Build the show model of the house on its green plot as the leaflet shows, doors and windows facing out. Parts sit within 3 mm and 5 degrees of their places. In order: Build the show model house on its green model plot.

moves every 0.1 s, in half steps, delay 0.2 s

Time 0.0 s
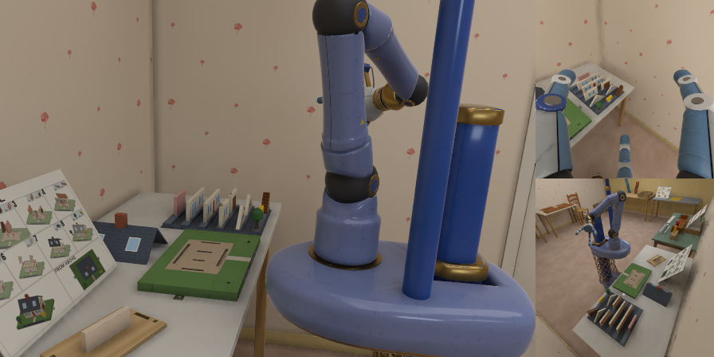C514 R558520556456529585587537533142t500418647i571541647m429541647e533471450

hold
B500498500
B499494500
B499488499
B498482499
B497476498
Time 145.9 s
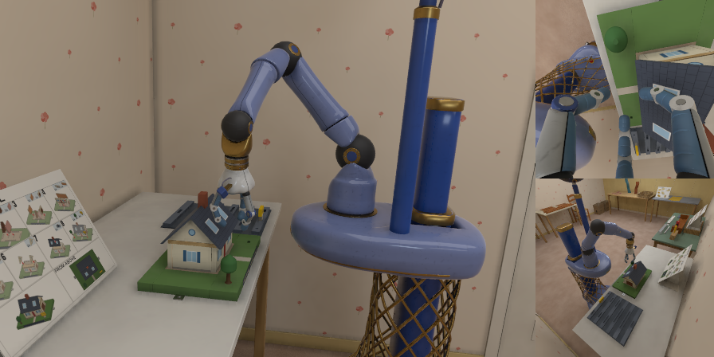C514 R486590518500599511438492578048t500468646i528516646m472516646e517485573

R508498556484536498500e544486553
R508500556486534498500e546486547
R508500556486534498500e547490543
R508502556486536497500
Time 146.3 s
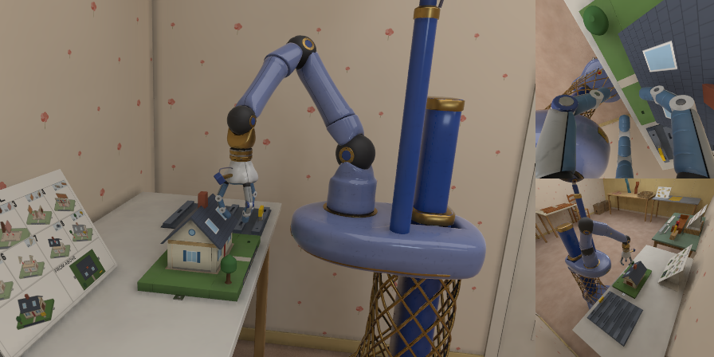C514 R488590530501600498461502592048t500468646i528516646m472516646e528481584

R508504558486536497500
R508504558486536497500
R510506558487534495500
R508506556487534493500e536510546
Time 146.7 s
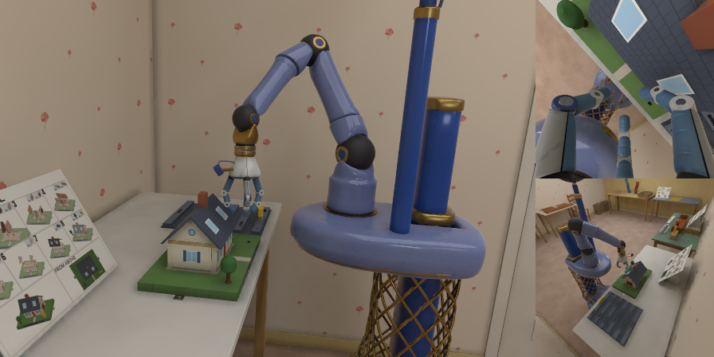C514 R490591543501599486490514598048t500468646i528516646m472516646e538479592

R508508556487536493500e534514546
R508508558487536493500
R510508558488534491500
R510510556488534491500
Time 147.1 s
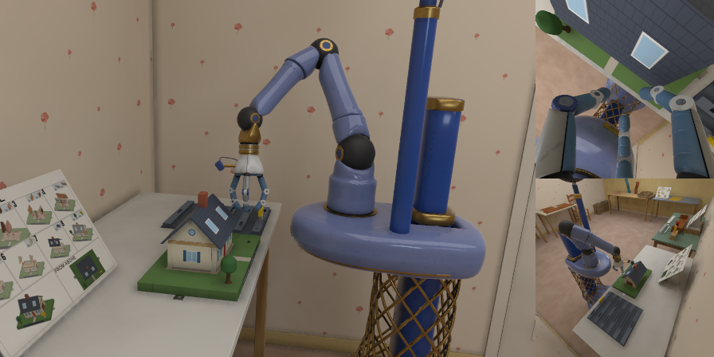C514 R492592554501597476514523596048t500468646i528516646m472516646e546482602

R508510558490536491500
R508510558490536489500e529518532
R508510558490534489500
R508510558488534489500
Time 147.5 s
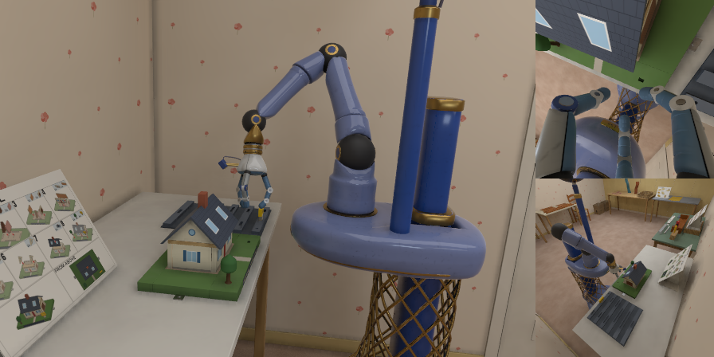C514 R494594567500595468541529586048t500468646i528516646m472516646e554485609

R510510558489534487500
R508510558491534487500
R508512558491534485500e521520524
R510512558491534485500
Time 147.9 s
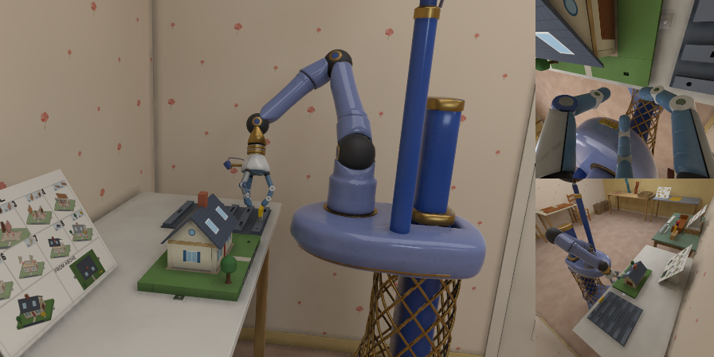C514 R496596579499591460565531570048t500468646i528516646m472516646e559489615

R510510558491532485500
R508510558491532485500
R510512558490534483500e512520519
R509512560490534483500e511522521
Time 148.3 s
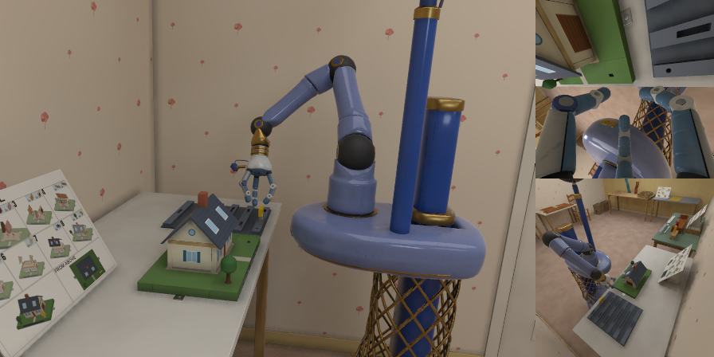C514 R498599592498588453583528548048t500468646i528516646m472516646e563493620

R509512560492532483500e508520518
R510512558492532483500e506520516
R510512558492532483500e504520516
R509512560492532482500e500520516
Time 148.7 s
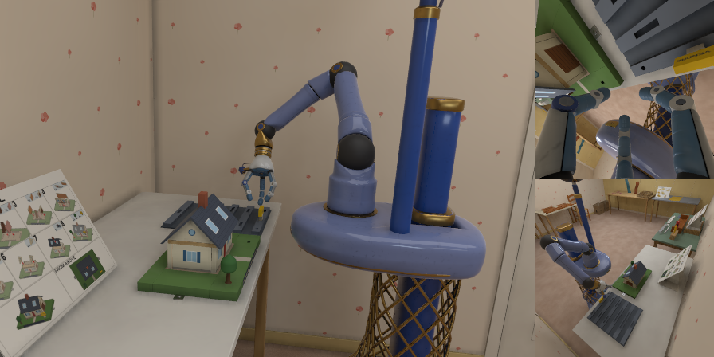C514 R500601605496585447595519524048t500468646i528516646m472516646e565498624

R507512560492532482500e498520516
R508512556492530482500e497520514
R508512550494528484500e497520514
R505514536497522489500e497518512
